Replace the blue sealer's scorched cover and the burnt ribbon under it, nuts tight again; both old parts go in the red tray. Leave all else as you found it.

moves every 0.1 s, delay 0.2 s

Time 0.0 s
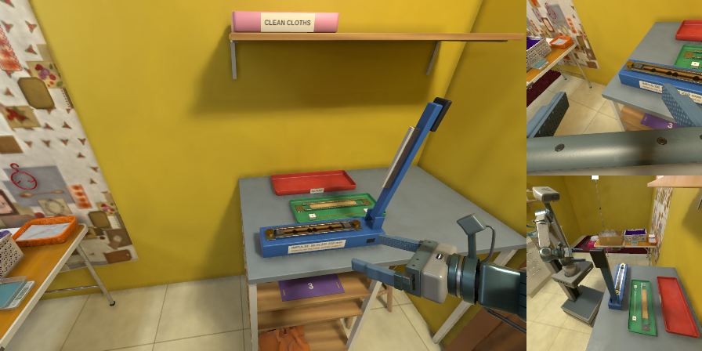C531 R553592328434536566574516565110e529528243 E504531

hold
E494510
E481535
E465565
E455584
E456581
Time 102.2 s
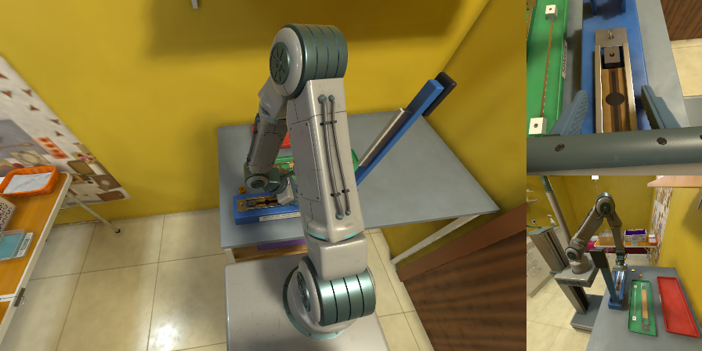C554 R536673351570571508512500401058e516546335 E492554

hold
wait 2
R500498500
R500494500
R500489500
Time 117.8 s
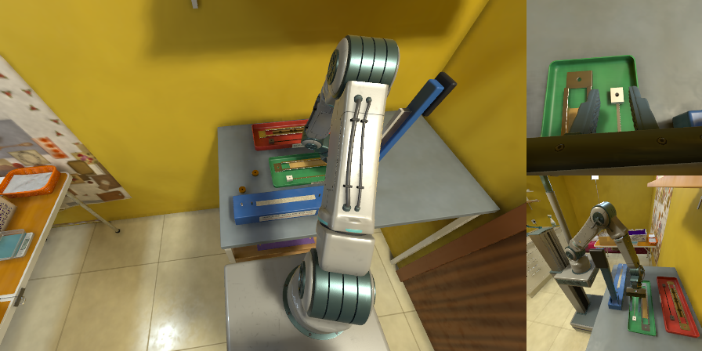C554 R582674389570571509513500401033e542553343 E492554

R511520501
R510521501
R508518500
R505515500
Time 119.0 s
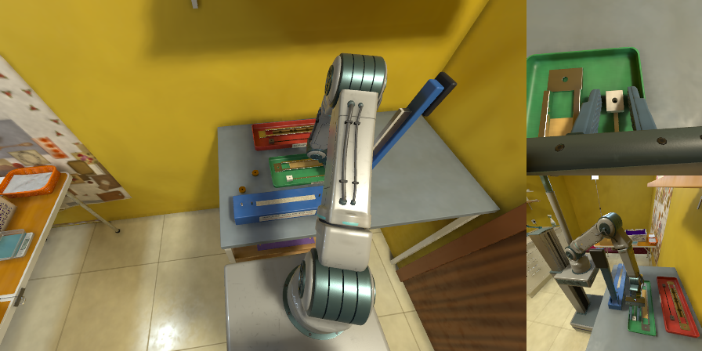C554 R588687389570571509513500401030e544564350 E492554

R500500500500500500485
hold
hold
hold
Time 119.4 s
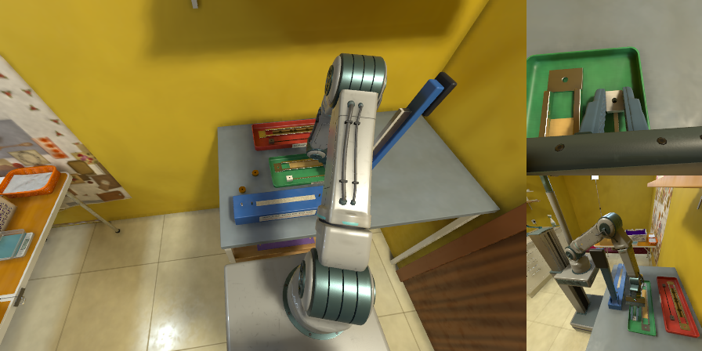C554 R588687389570571509512500401019e544564350 E492554

R500498500
R500495500
R500490500
R500485500
R500483500
R500487500e504490493
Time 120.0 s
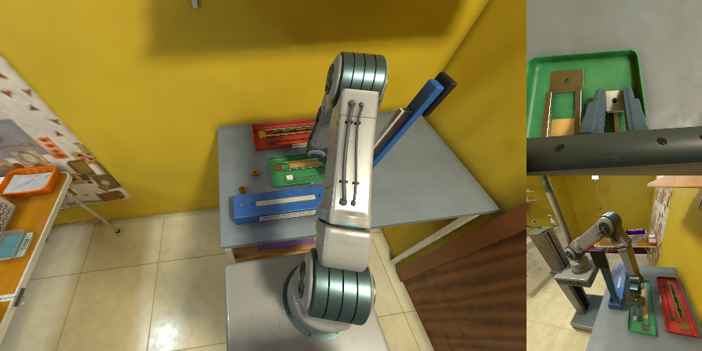C554 R588684390570571509513500401019e544561348 E492554

R500492500
hold
hold
hold
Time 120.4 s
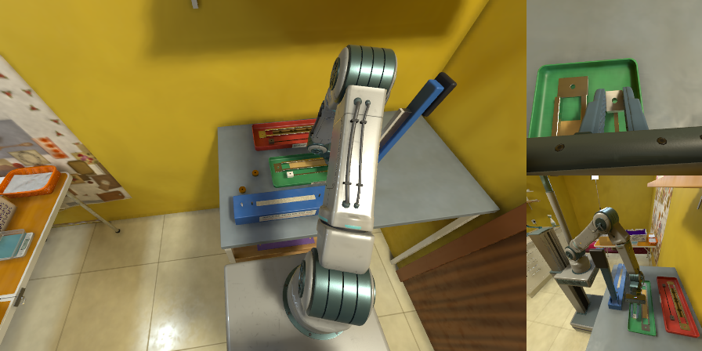C554 R588680390570571509512500401019e545558346 E492554

R496486498
R491474494
R477471485
R464478476
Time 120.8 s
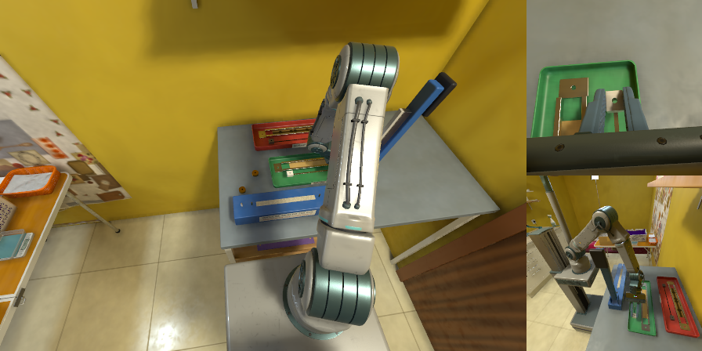C554 R586675389570571509513500401019e543554343 E492554

R456483472
R455485470
R455488470
R454491470
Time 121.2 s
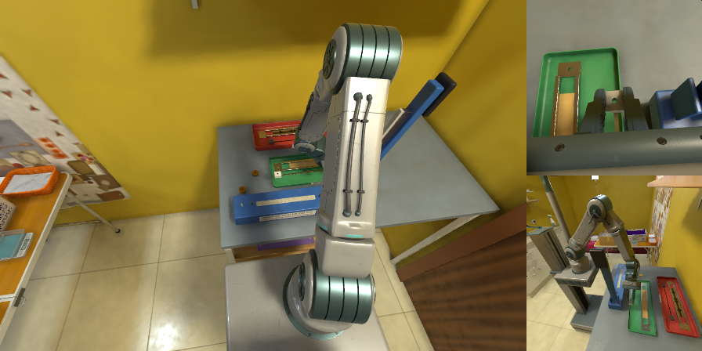C554 R570667378570571509513500401019e535545336 E492554

R453494470
R455497470e482495492
R463500471
R475502473
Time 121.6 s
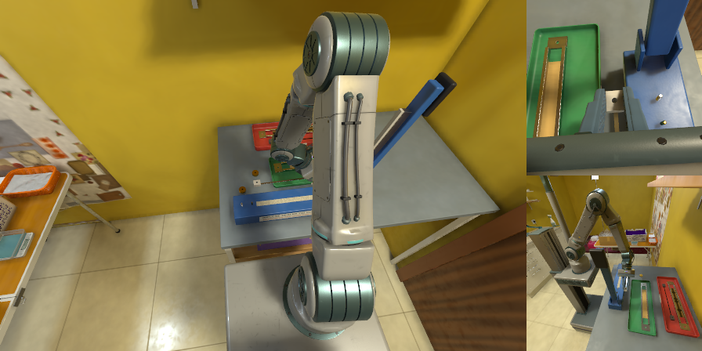C554 R551664366570571509513500401019e526540331 E492554

R494502476
R511503479
R519503484
R517503489
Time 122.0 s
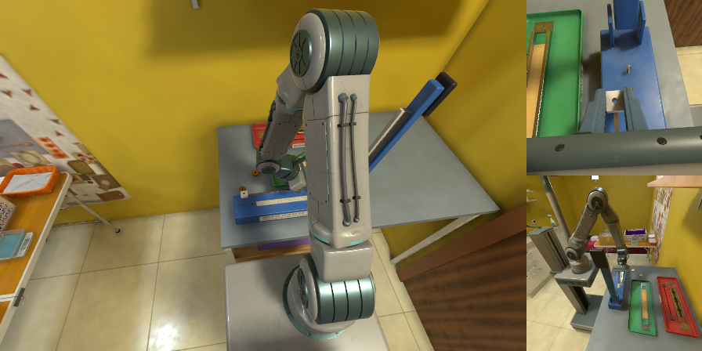C554 R547665355570571509512500401019e524539329 E492554

R509502495
R503501498500501500500
hold
hold
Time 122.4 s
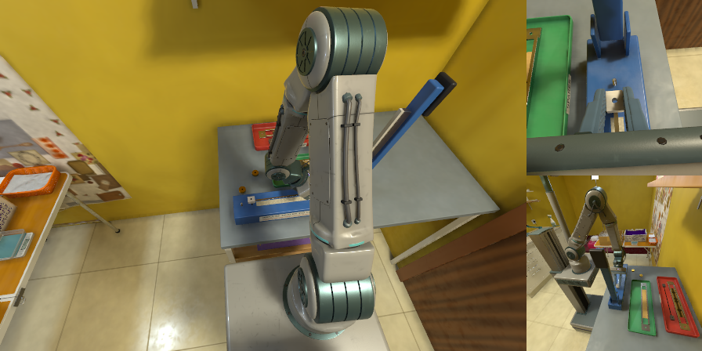C554 R551666353570571508512500401019e525539329 E492554

R501502500
R501504500
R501505500
R500504500500501500500
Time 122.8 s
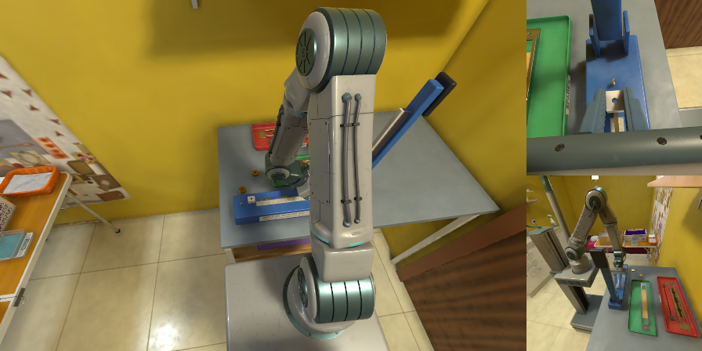C554 R551667353570571508512500401019e525539330 E492554

R500503500
hold
hold
hold
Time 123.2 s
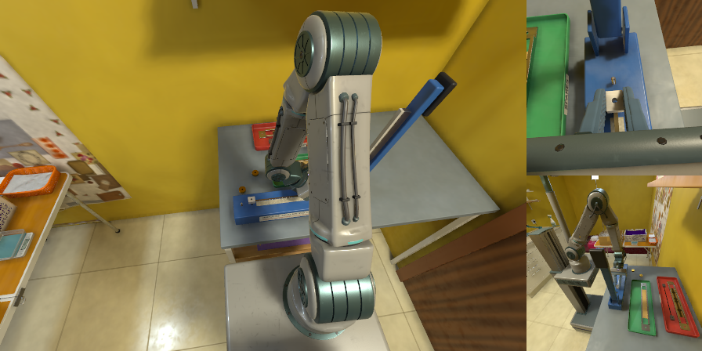C554 R551668353570571508511500401019e525541331 E492554

hold
R500500500500499500500
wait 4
R500501500
R500502500
R500504500
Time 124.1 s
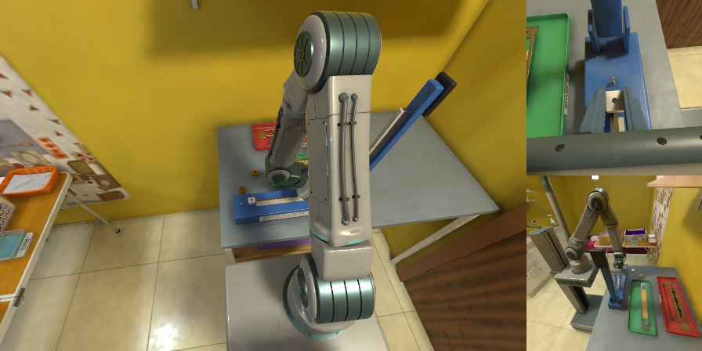C554 R551668353570571508512500401019e525541331 E492554

R500505500
R500506500
R500507500
R500508500
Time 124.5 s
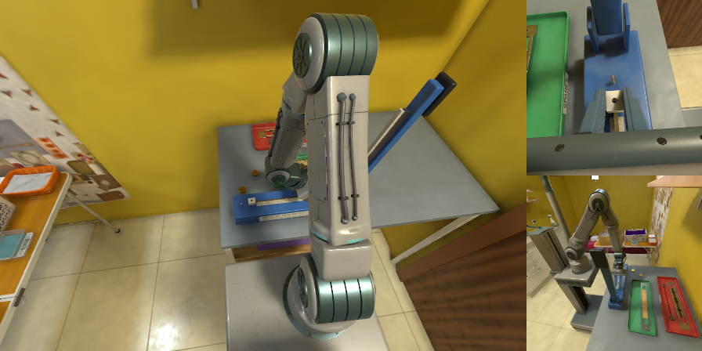C554 R551669353570571508512500401019e524542333 E492554

R499507500
R499504500
R500502500
hold
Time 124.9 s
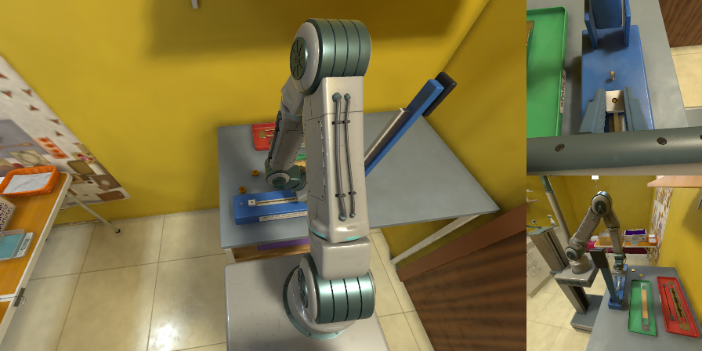C554 R551672353570571508512500401019e524544335 E492554

hold
hold
R500500500500500500514
hold
hold
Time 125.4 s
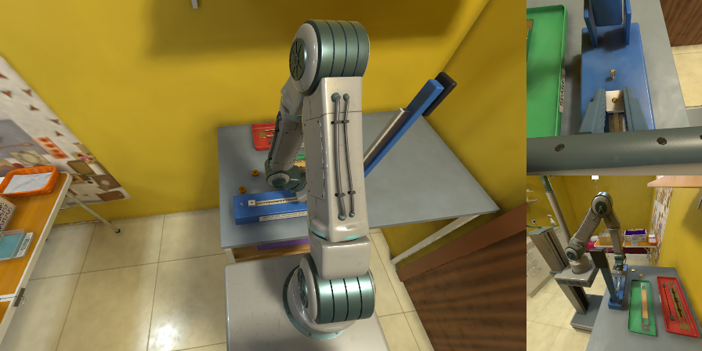C554 R551673353570571508512500401019e524544335 E492554

hold
R500496500
R500489500
R502483505500500500505
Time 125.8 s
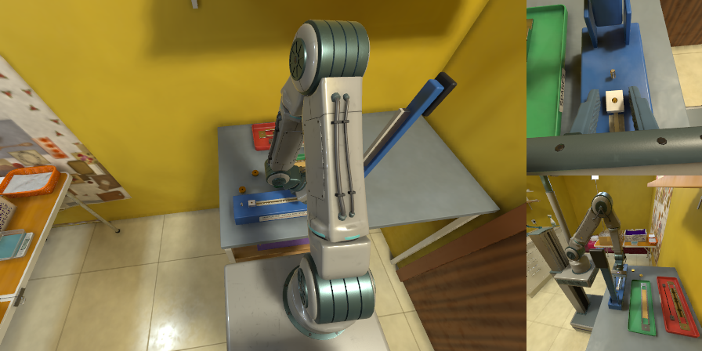C554 R551672353570571508512500401033e524544335 E492554

R506481514
R511486528500499500516
R516493541
R519499549500500500511
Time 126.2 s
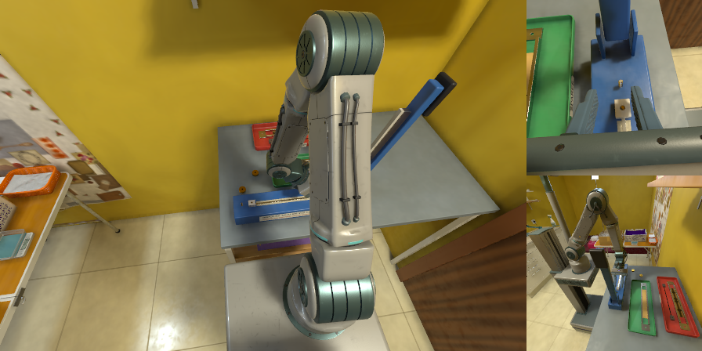C554 R553666359570571509512500401051e526540330 E492554

R520503552500500500500
R520506551
R519509550e514522522
R519512550
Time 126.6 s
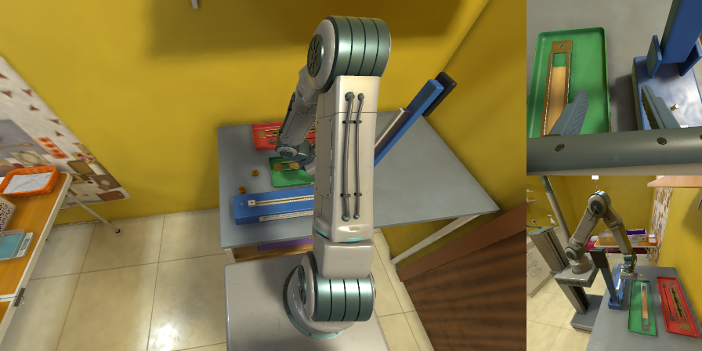C554 R562667382570571508512500401062e531545336 E492554

R519515550500499500500
R516514544
R513511534
R508506521
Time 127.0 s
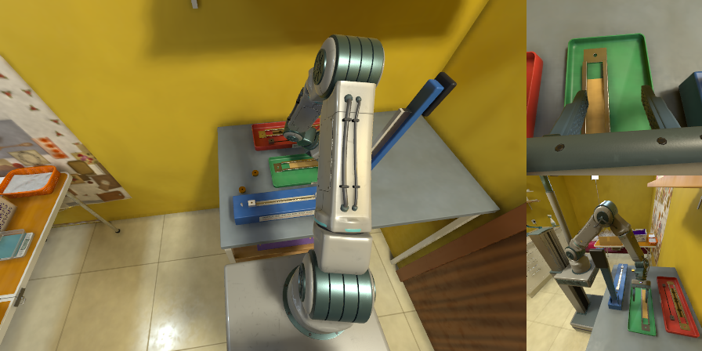C554 R569672398570571508512499401062e536556345 E492554

R503503509
hold
hold
hold
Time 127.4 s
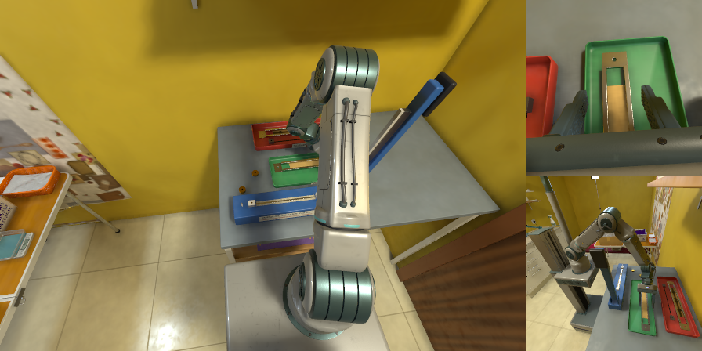C554 R571673404570571509513499401062e538559348 E492554

R502504500
R504509500
R508516501
R511520501
R511521501500501500500
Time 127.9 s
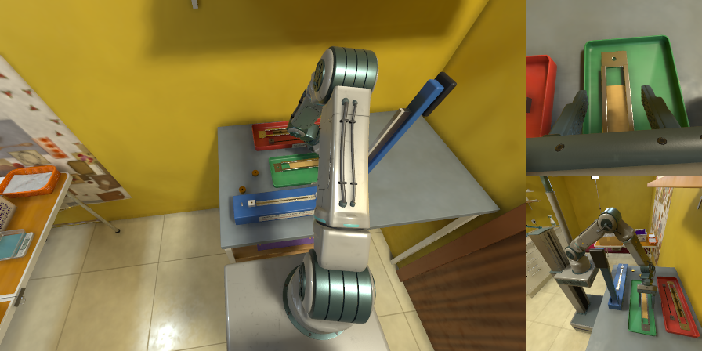C554 R573677404570571509513500401062e538562350 E492554

R508518500
R505515501
R503512500
R502509500
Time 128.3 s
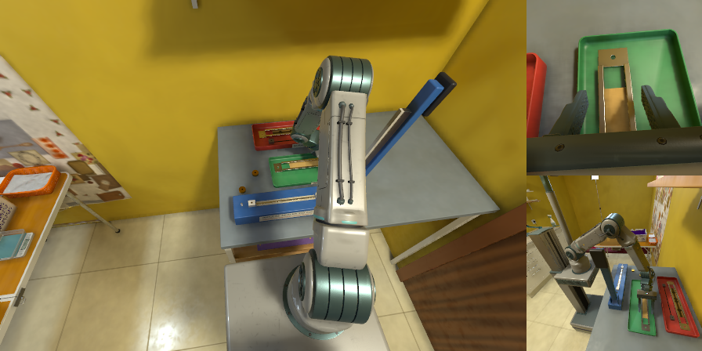C554 R576684404570571508512500401062e539567353 E492554

R501506500
R500503500
hold
hold
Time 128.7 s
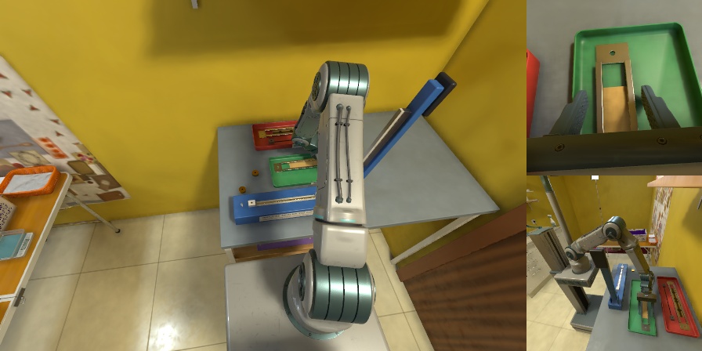C554 R577687404570571508512500401062e539570354 E492554

R500500500500500500496
hold
R500500500500500500474
hold
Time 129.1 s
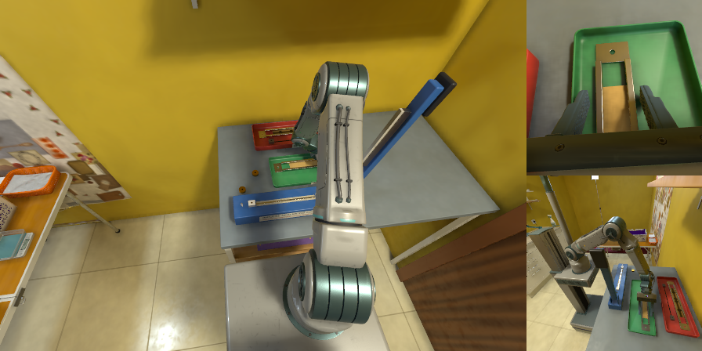C554 R577687404570571508512500401058e539570354 E492554

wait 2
R500498500
R500495500
R500489500e504492495
R500484499e505488493
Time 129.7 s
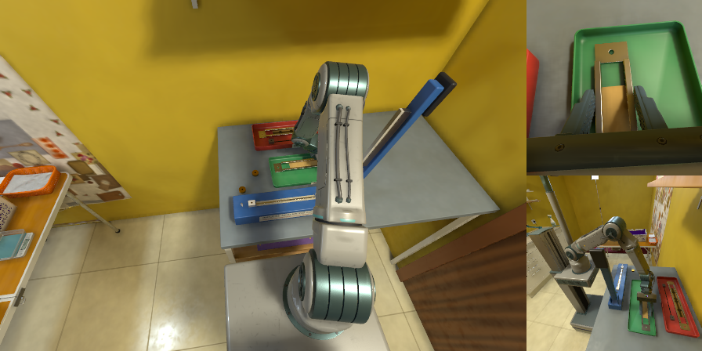C554 R577687404570571508512500401045e539569354 E492554

R500483499
R500487500
R500492500
hold
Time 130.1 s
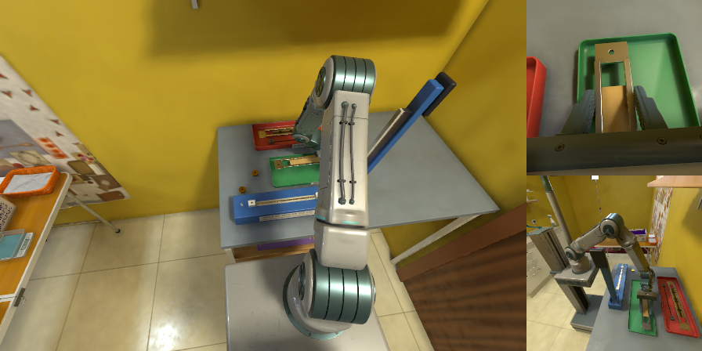C554 R577681404570571508512500401045e540565351 E492554

hold
hold
R497487498
R493475493
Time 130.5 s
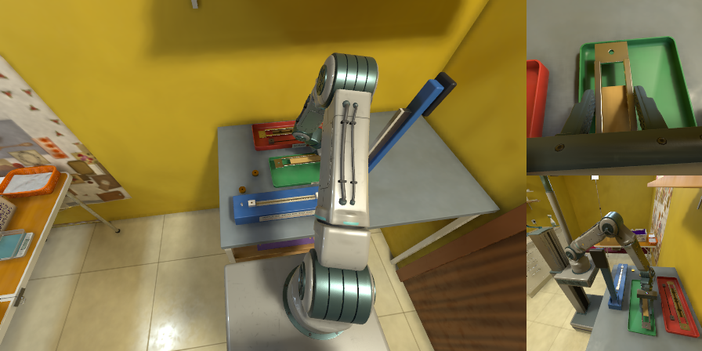C554 R577680404570571508512500401045e540564351 E492554

R481473481
R471480469
R465484463
R463485462
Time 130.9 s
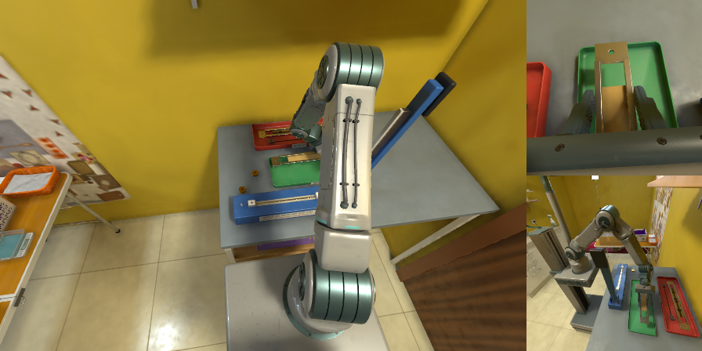C554 R570671397570571509512500401045e536555345 E492554

R464487462
R464489462
R463492461e485486485
R463495461e485489487
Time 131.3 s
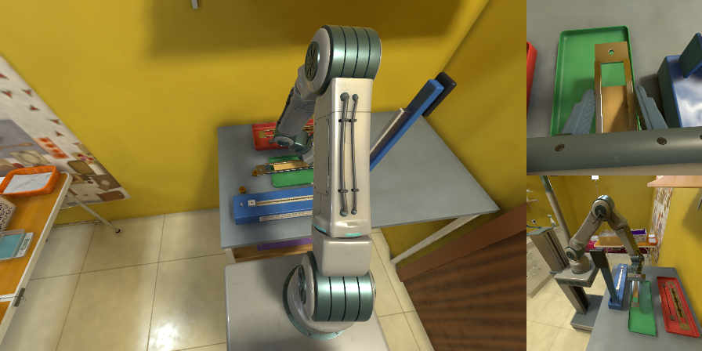C554 R555665382570571509512500401045e529546337 E492554

R463498461e483491489
R464499462e481493490
R472500464e484495491
R483501467e489496492
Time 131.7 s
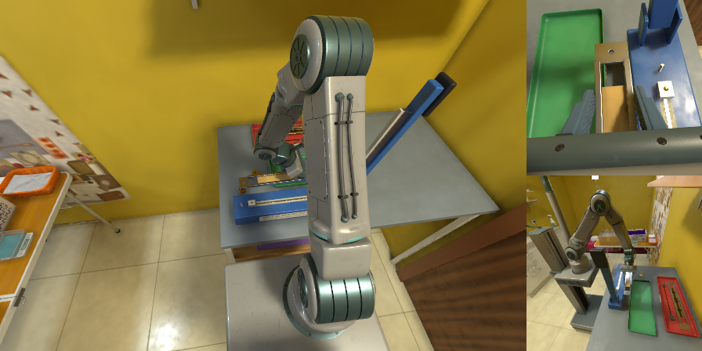C554 R540664366570571509512500401045e522542332 E492554

R501503473e497496494
R514504478e504496495
R519503485
R516502490
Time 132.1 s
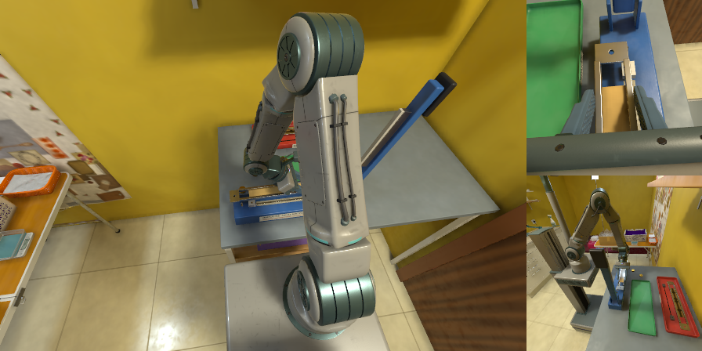C554 R539665354570571508512500401045e519540329 E492554

R509501495
hold
hold
hold
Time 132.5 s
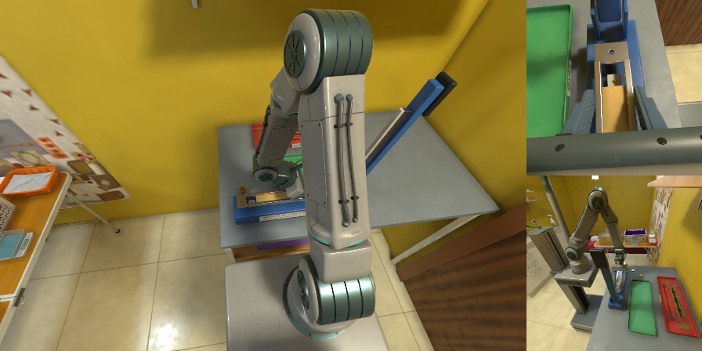C554 R542665352570571508512500401045e521539329 E492554

R500501500
R500503500
R499504500
R499503500500501500500
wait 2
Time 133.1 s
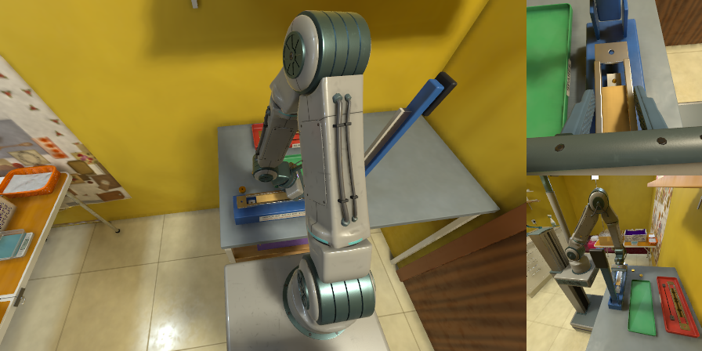C554 R542667352570571508512500401045e520540330 E492554

hold
R500501500
R500502500
R500503500
R500504499
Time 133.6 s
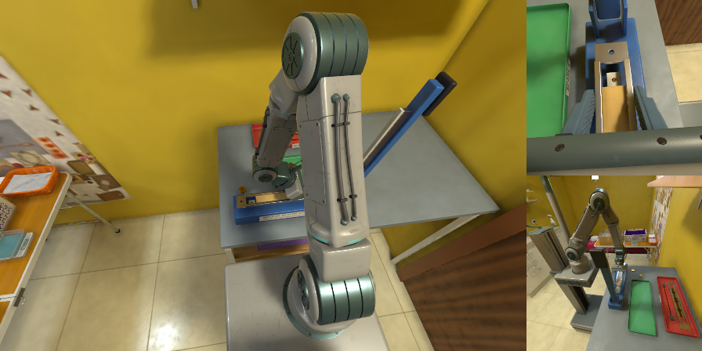C554 R542667352570571508511500401045e520541331 E492554

R500506499
R500507500500500501500
R500508501
R500509500
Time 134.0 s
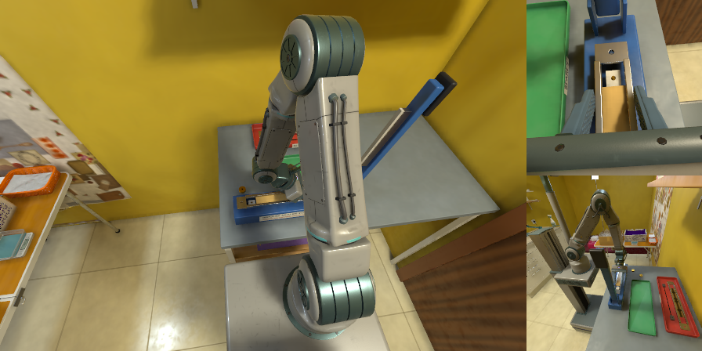C554 R542669352570571508511500401045e520543333 E492554

R500508500
R499506500
hold
hold
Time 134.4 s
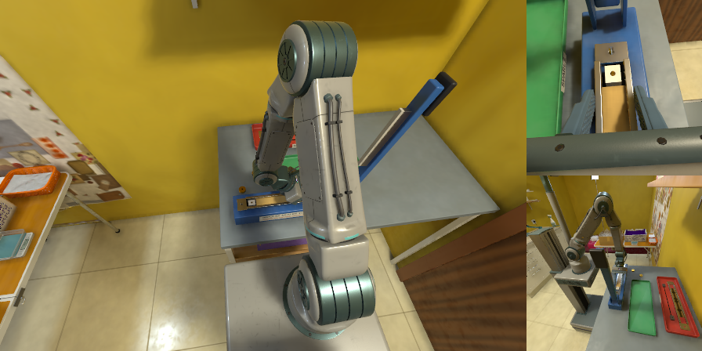C554 R542672352570571508511500401045e519545335 E492554

R500501500500500500516
hold
hold
hold
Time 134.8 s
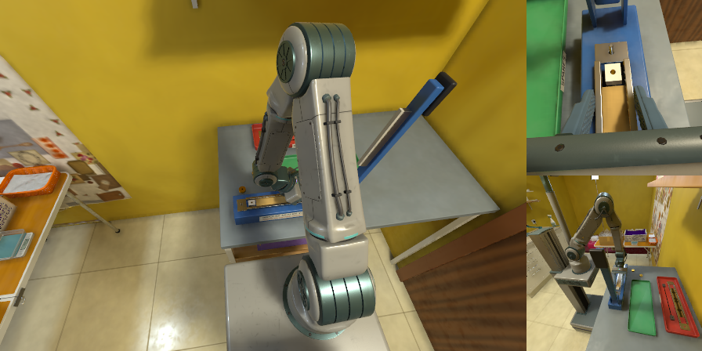C554 R542673352570571508511500401060e519545335 E492554

R500498500
R500493500
R499487500
R494481504500502503500
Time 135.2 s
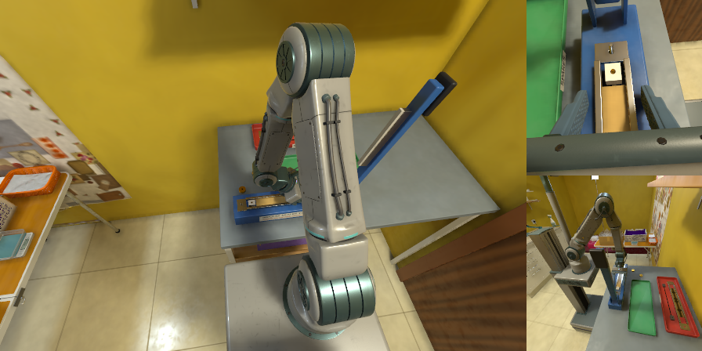C554 R542673352570571508511500401061e519544334 E492554

R487479509501504506494
R478483517502506510500
R470489522502508514496
R466492525502509516500
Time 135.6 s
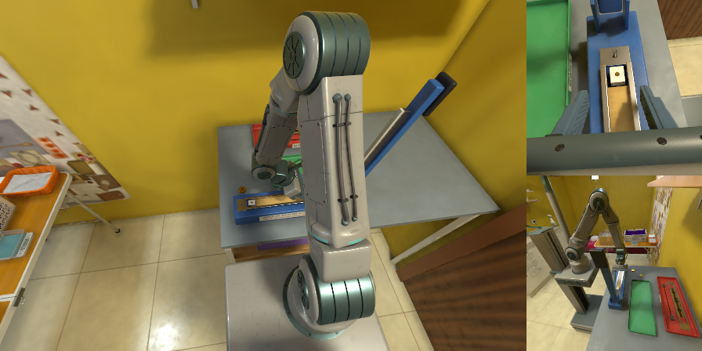C554 R538665355566575506508501400055e522538327 E492554

R465494525502510516495
R465498525502510516500
R464503526502509516500
R464509526502509516500
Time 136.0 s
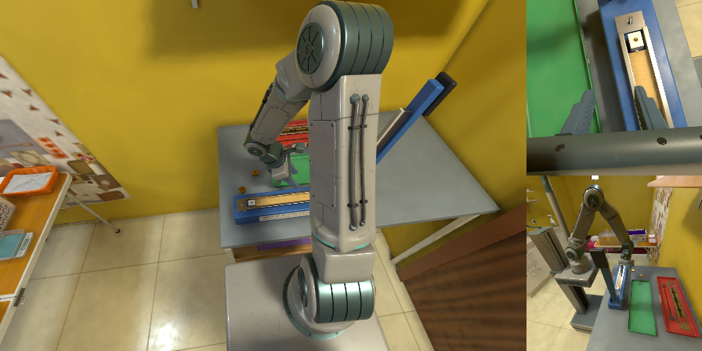C554 R524662365549587501494504400046e526537326 E492554

R464514526502509516500
R464520526502509517500e510519523
R465524526502509517500e510522525
R465526526502509516500e508525526
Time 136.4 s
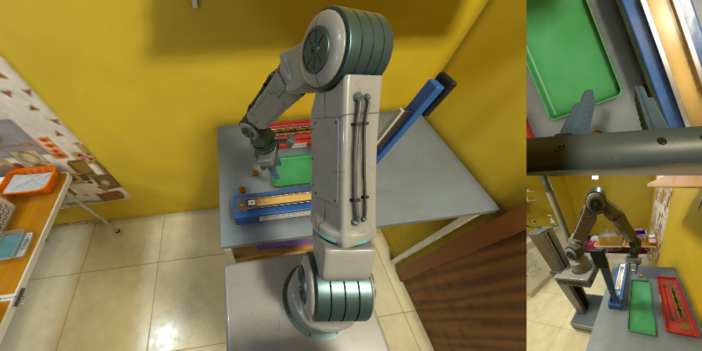C554 R510666376528596498480504402046e529542333 E492554

R465526525502509515500
R471522520502508513500
R481516515502505510500
R490507507
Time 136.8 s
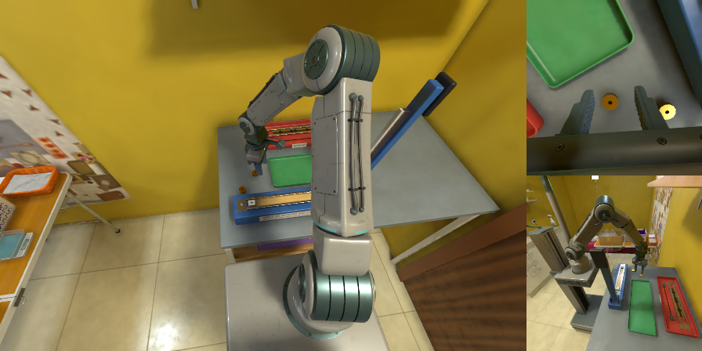C554 R496677386507600499466501406046e531553343 E492554

R496502502
R499500500
hold
hold
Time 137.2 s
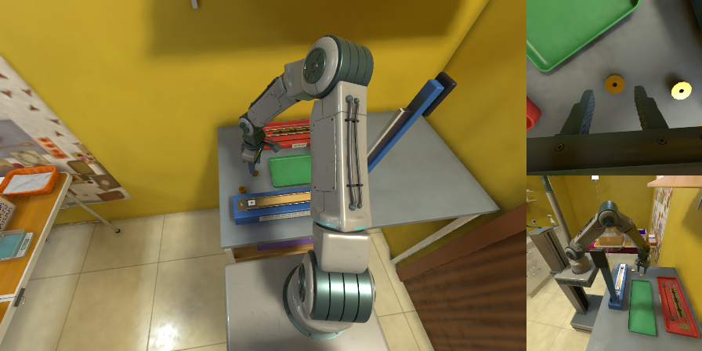C554 R492679389500600500464500407046e532555345 E492554

hold
R500507500
R500515500
R500520500
R500518500500501500500
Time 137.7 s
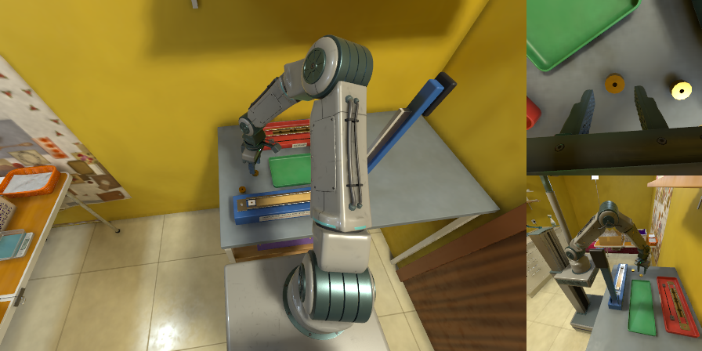C554 R492681389500600500464500407046e531556346 E492554

R500514500
R500509500
R500504500
hold
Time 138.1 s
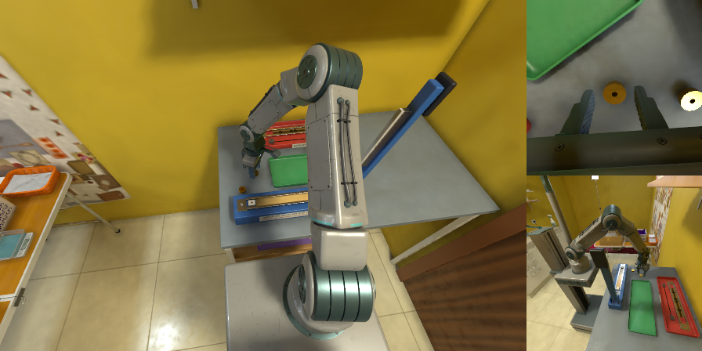C554 R492688389500600500463500407046e529560349 E492554

hold
R500500500500500500491
hold
hold
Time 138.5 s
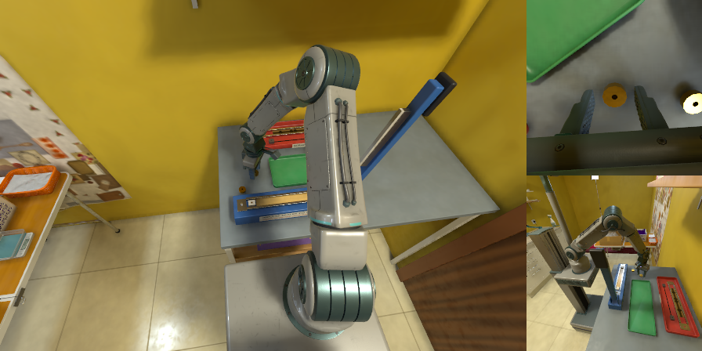C554 R492689389500600500463500407044e529560349 E492554

hold
R500500499500500500474
hold
hold
